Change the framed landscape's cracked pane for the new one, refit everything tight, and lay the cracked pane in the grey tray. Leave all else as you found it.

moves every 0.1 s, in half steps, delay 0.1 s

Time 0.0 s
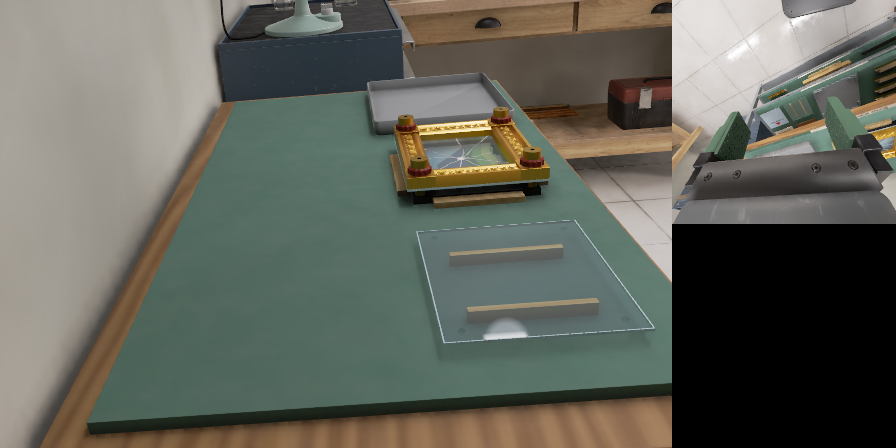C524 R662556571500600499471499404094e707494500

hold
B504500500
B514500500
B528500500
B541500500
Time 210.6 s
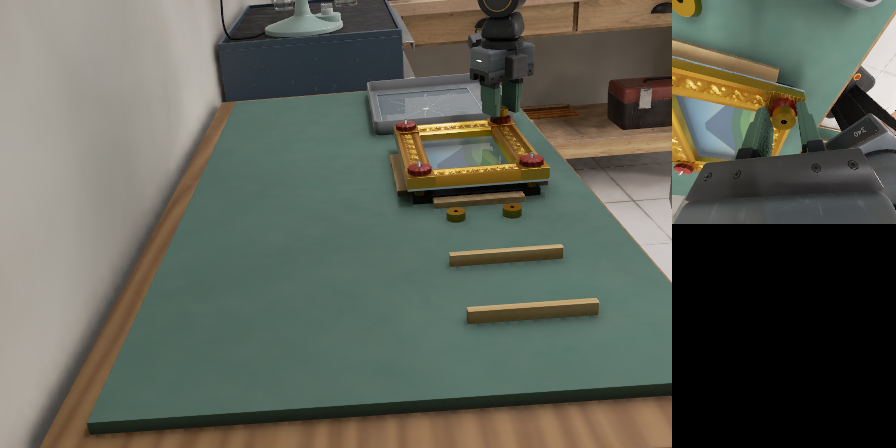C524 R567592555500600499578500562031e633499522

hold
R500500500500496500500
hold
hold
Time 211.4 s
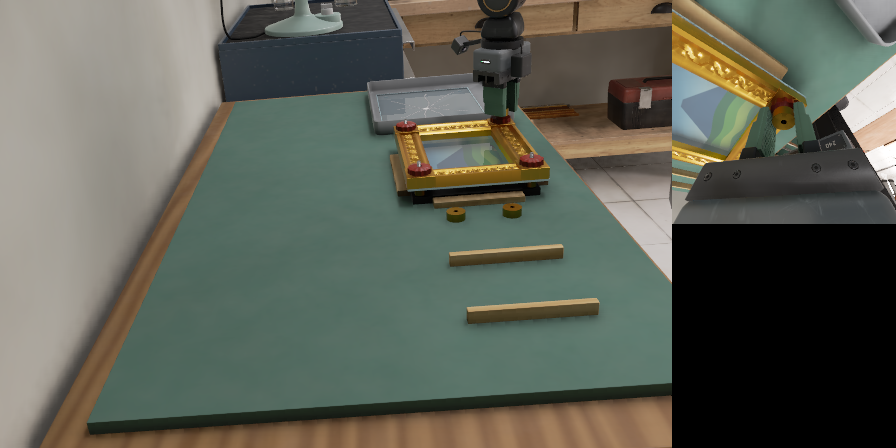C524 R567592555500600499582500557025e633499522

R500500500500618500500
R500500500500618500500
R500500500500618500500
R500500500500616500500
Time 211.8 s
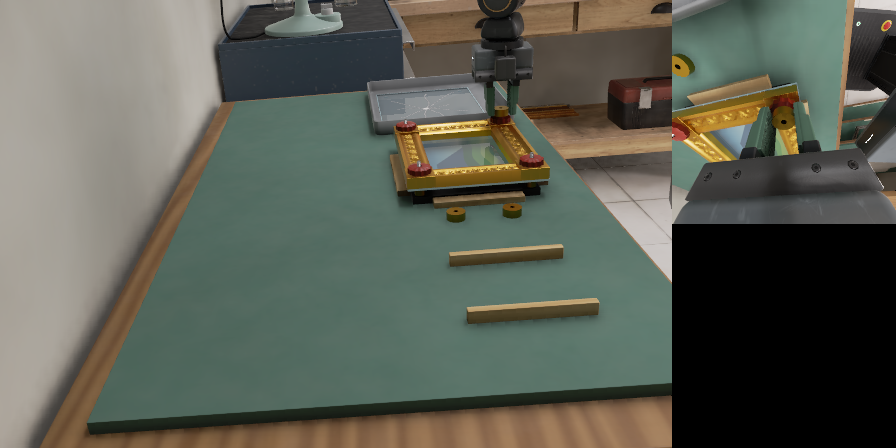C524 R567592555500600499596499472025e633499522

R500500500500618500500
R500500500499618501500
R500500500499618501500
R500500500500618500500
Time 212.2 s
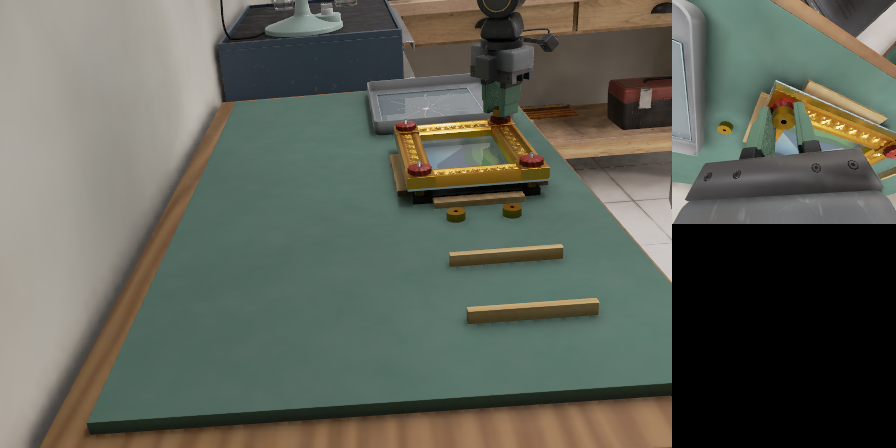C524 R567592555500600499539499408025e633499522

R500500500500620500500
R500500500499620501500
R500500500499618501500
R500500500499618501500
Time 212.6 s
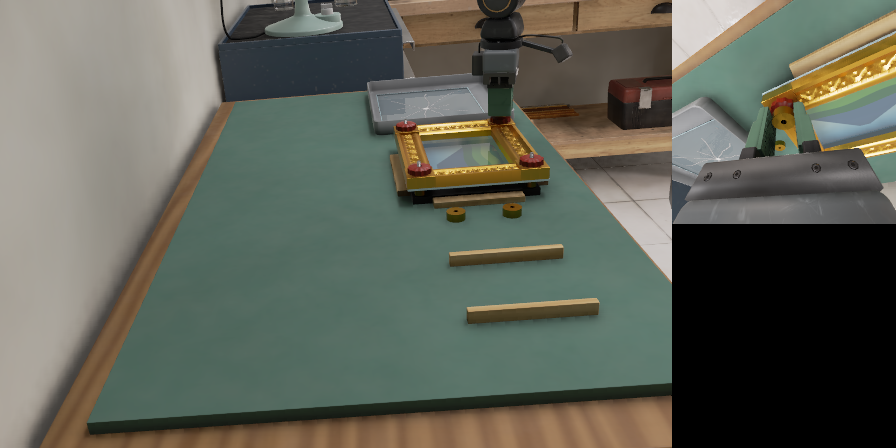C524 R567592555500600500451500413025e633499522

R500500500499616501500
R500500500499616501500
R500500500499620501500
R500500500499618501500
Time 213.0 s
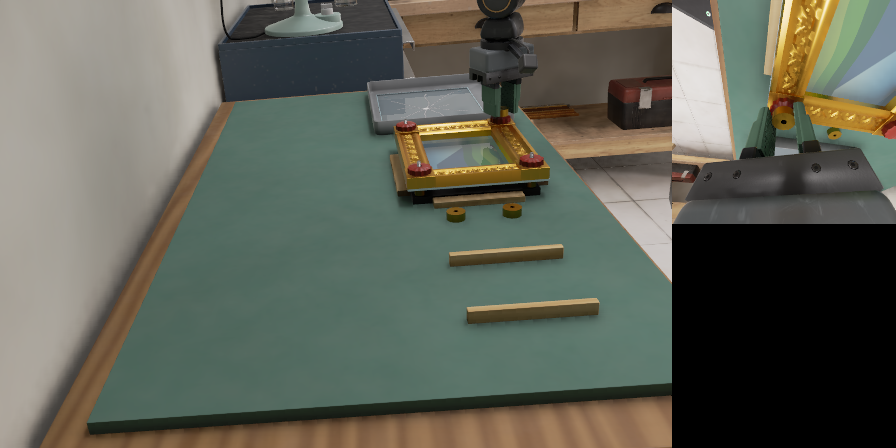C524 R567592555501600500402501483025e632499522

R500500500499620501500
R500500500499618501500
R500500500499616501500
R500500500500616500500
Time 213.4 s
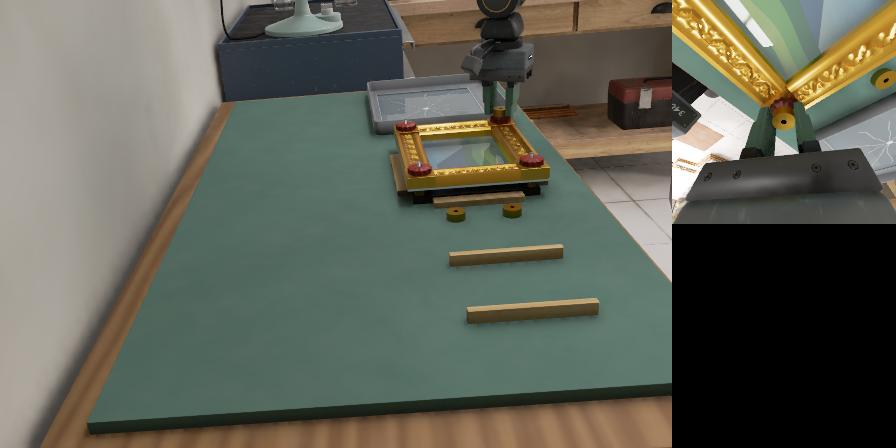C524 R567592555501600499434501575025e632499522

R500498500500618500500
R500498500500618500500
R500498500500608500510
R500498500500568500506
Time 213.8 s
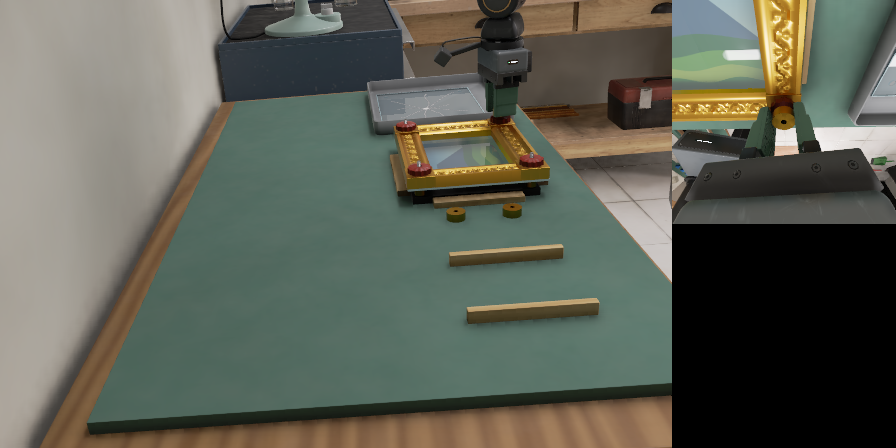C524 R567592555501600499504501600025e633499522

hold
hold
R500500500500500500500
hold
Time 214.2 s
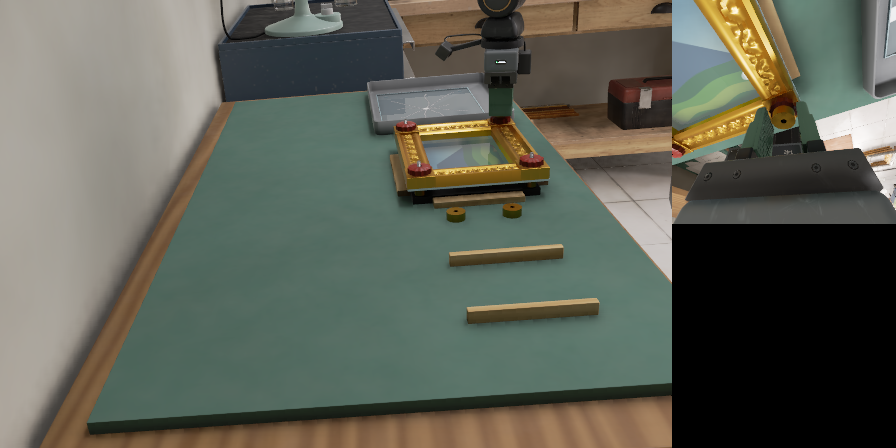C524 R567592555500600499525501597031e633499522

hold
R500502500500450500500
R500502500500400500500
R500500500500384500500
R500500500500384500500
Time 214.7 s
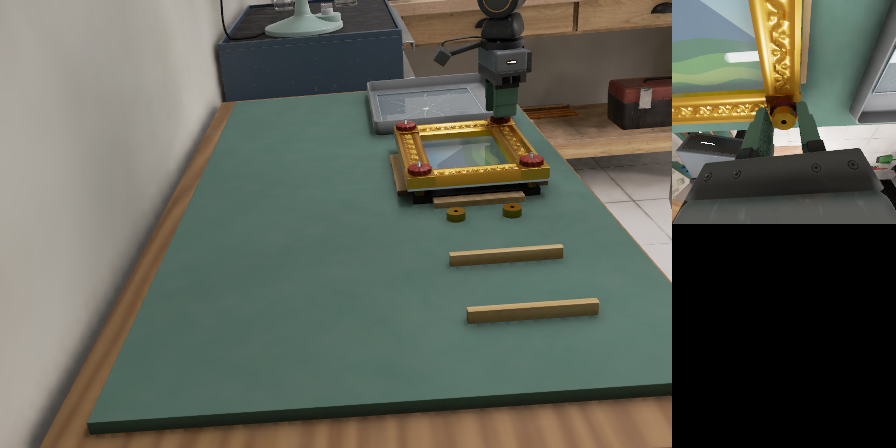C524 R567592555501600499466501594031e633499522

R500500500500382500500
R500500500500382500500
R500498500500382500500
R500500500500384500500
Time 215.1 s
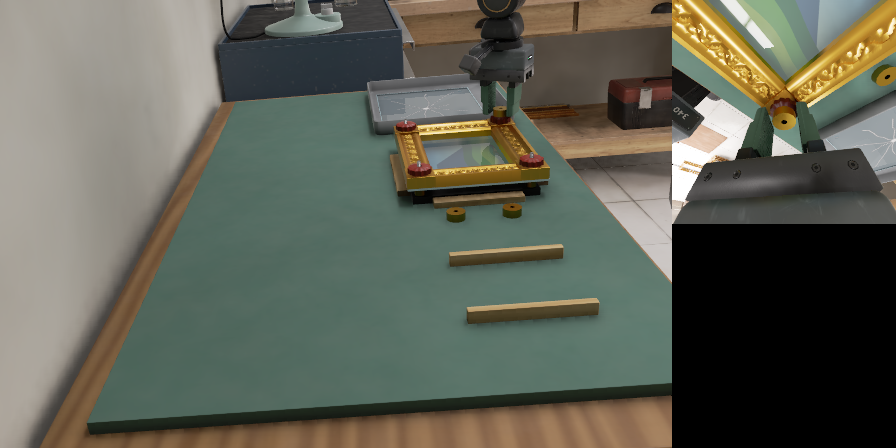C524 R567592555501600499405501533031e633499522

R500500500500382500500
R500500500500382500500
R500500500500382500500
R500500500500382500500
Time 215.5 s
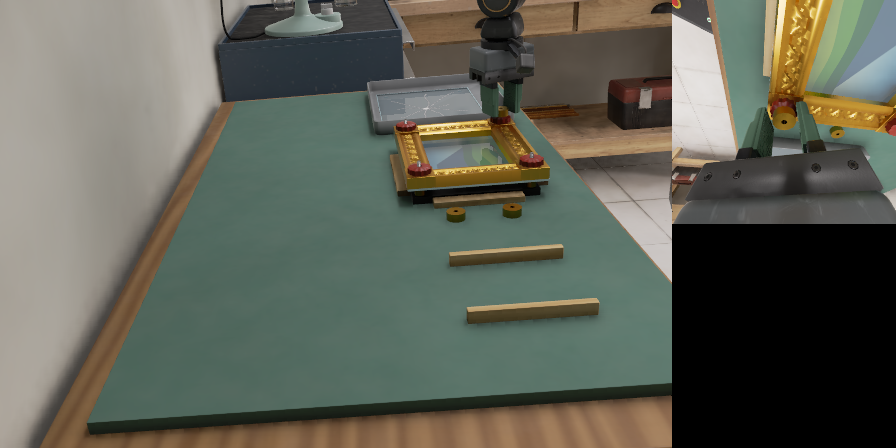C524 R567592555501600499422500437031e633499522

R500500500500380500500
R500500500500382500500
R500500500500384500500
R500500500500382500500
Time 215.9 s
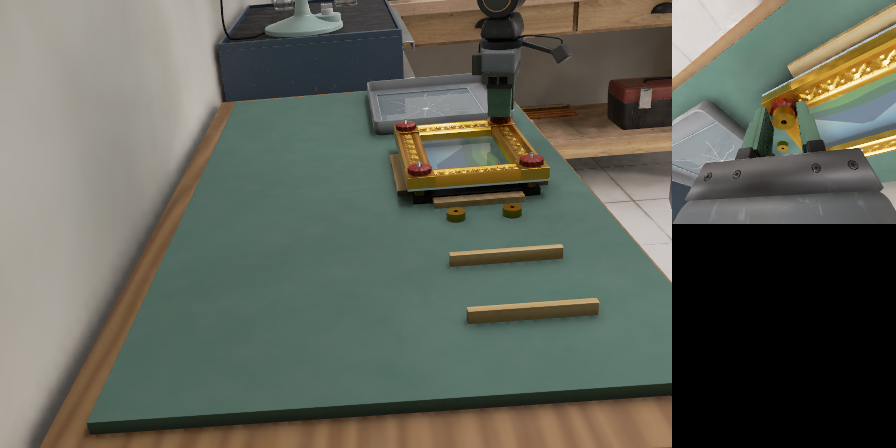C524 R567592555501600499489499401031e632499522

R500500500500380500500
R500500500501382501500
R500500500501382501500
R500500500500384500500
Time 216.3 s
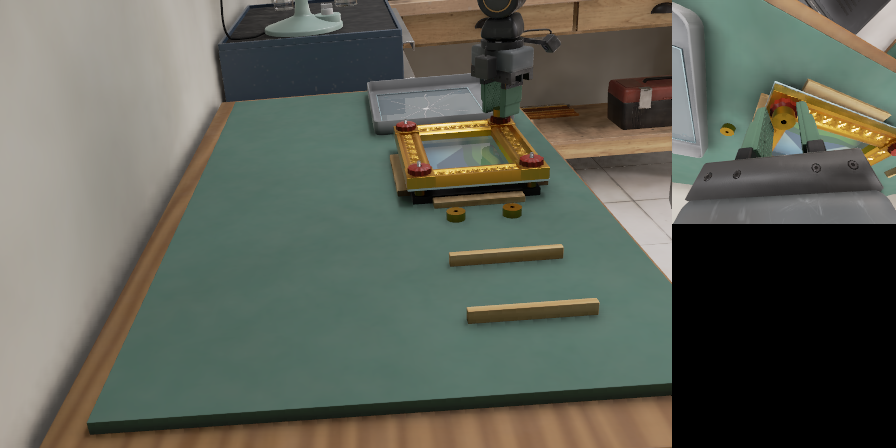C524 R567592555500600499572500430031e633499522

R500500500500384500500
R500500500500382500500
R500498500500382500500
R500500500500380500500
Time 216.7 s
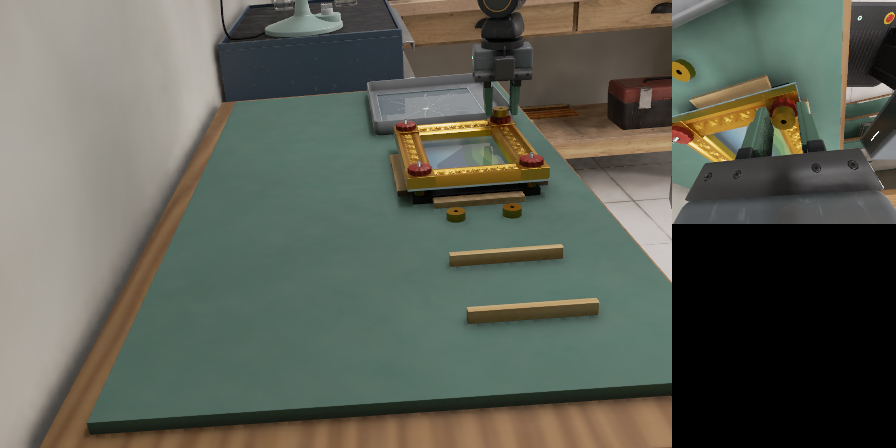C524 R567592555500600499599500512031e633499522

R500500500501384501500
R500500500501390501469
R500500500500432500500
R500500500500476500500
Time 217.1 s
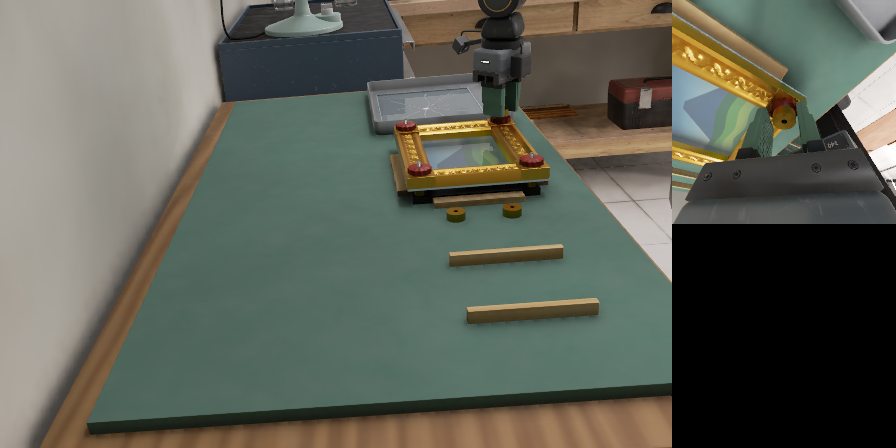C524 R567592555500600499565501576027e633499522

hold
R500500500500510500500
R500500500500552500500
R500500500500594500500
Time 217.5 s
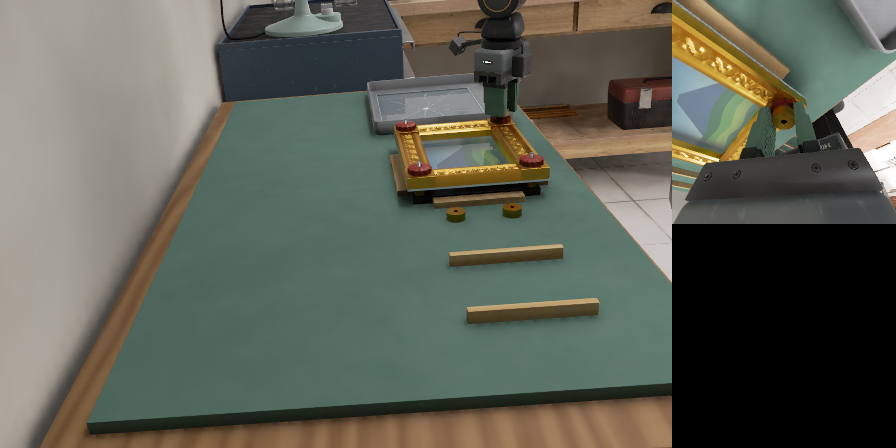C524 R567592555500600499576500565025e633499522

R500500500500614500500
R500500500500618500500
R500500500500618500500
R500500500500618500500
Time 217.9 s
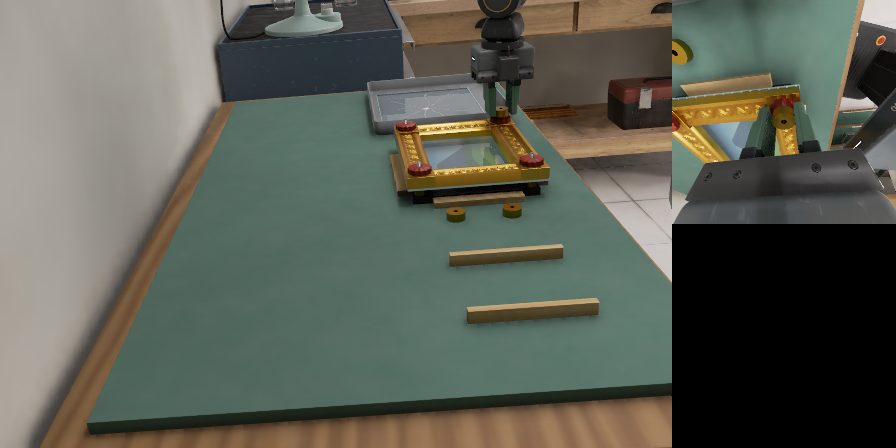C524 R567592555500600500596500473025e633499522

R500500500499618501500
R500500500499620501500
R500500500499620499500
R500500500499618499500
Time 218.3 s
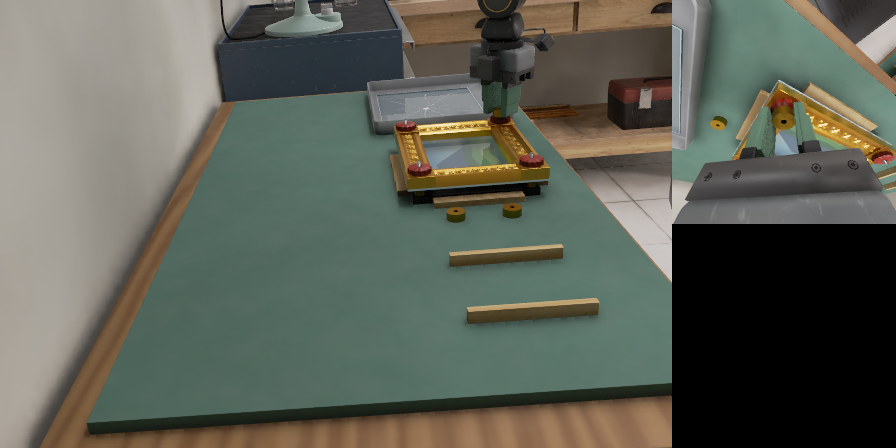C524 R567592555500600500548500413025e633499522

R500500500499618501500
R500498500499616501500
R500498500499616501500
R500498500497618500500
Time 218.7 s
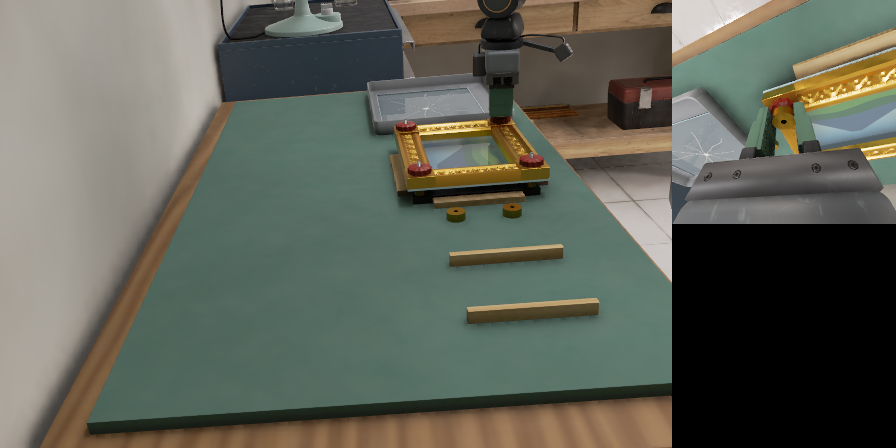C524 R567592555500600500462500407025e633499522

R500498500497620500500
R500498500499618501500
R500498500499618501500
R500498500499618501500
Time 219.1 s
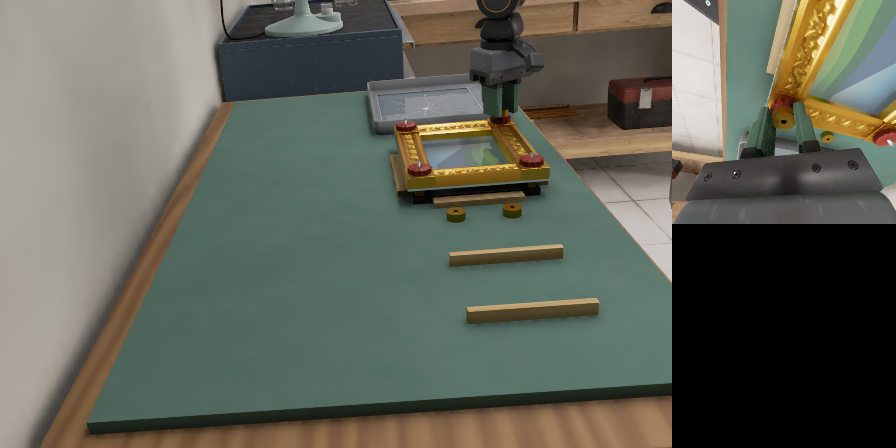C524 R567592555501600499404501472025e632499522

R500498500499618501500
R500498500500620500500
R500498500500618500500
R500498500500616500500
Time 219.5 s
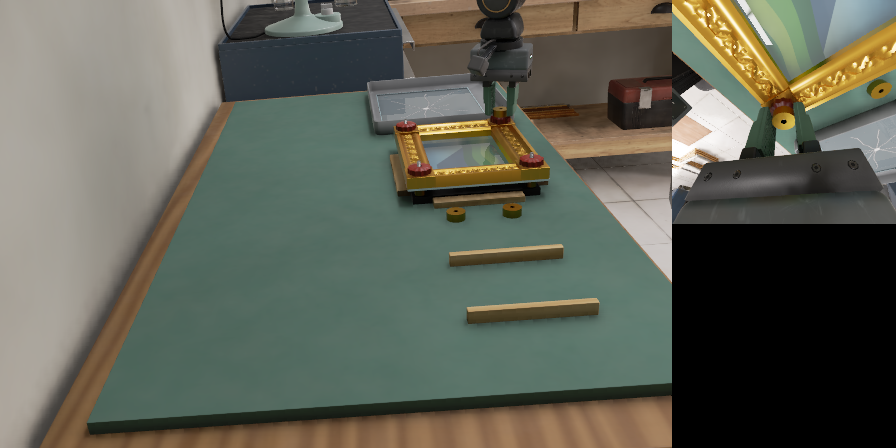C524 R567592555501600499418501558025e632499522

R500498500500618500500
R500498500500618500500
R500498500500620500500
R500498500500608500510
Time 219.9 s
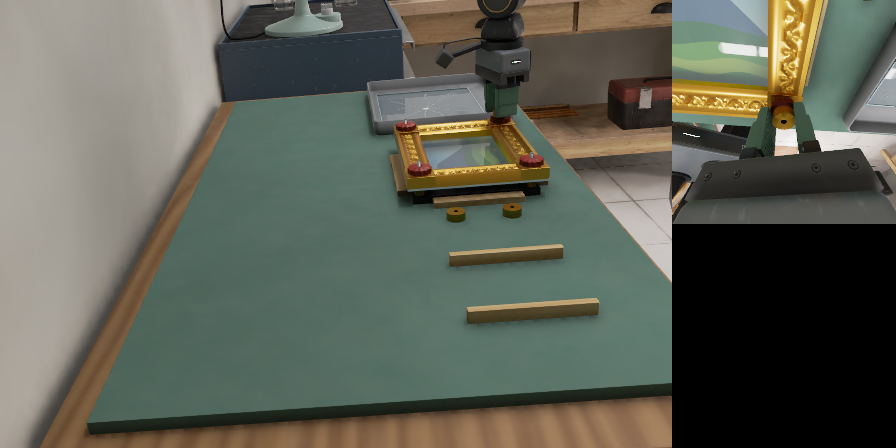C524 R567592555501600499495501600025e633499522

R500498500500568500506
hold
hold
R500500500500500500500
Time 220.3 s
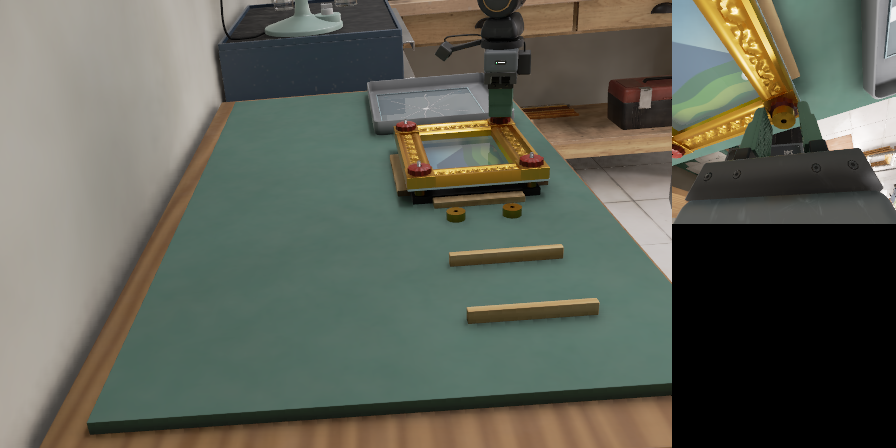C524 R567592555500600499525501597032e633499522

hold
hold
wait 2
R500500500500450500500
R500500500500400500500
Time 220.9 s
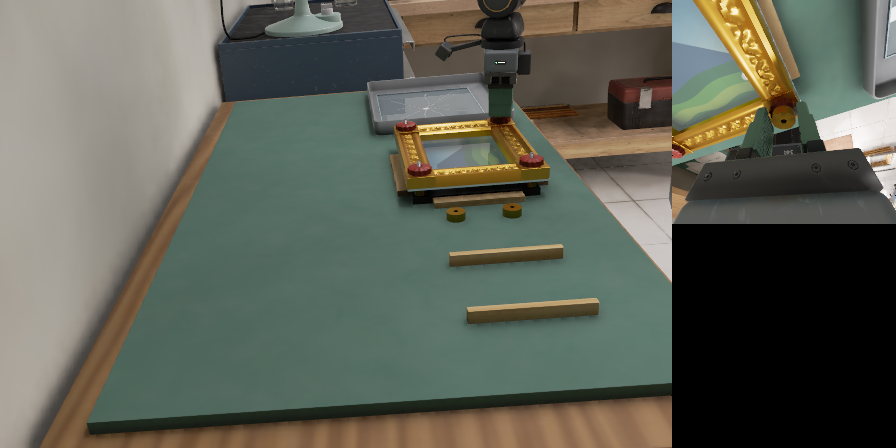C524 R567592555500600499510501600031e633499522

R500500500500384500500
R500500500500382500500
R500500500500382500500
R500500500500382500500
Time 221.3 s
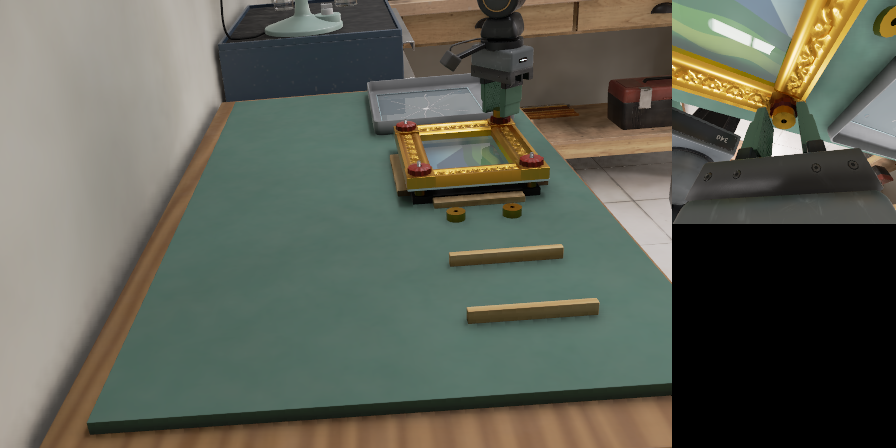C524 R567592555501600499429501570031e633499522

R500502500500382500500
R500502500500382500500
R500500500500382500500
R500500500500384500500
